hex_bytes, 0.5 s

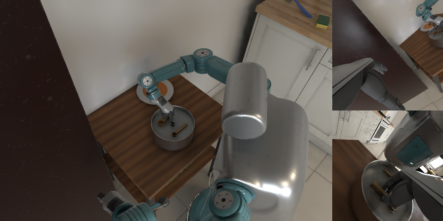R 3 1035 755, 3 100 -2, 73 -4 -68, 7, tips 15 35 124, 25 58 125, 7 58 126. L -129 778 229, 0 100 0, 75 0 -66, 96, tips 15 12 123, 21 -106 124, 4 -106 125. Base. Camera 1116, 0 79 61, 100 0 0

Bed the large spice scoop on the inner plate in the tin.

7FE807767800800800FFF800800800800800800800800800800800800800800800000800800800800800800800800800800800800
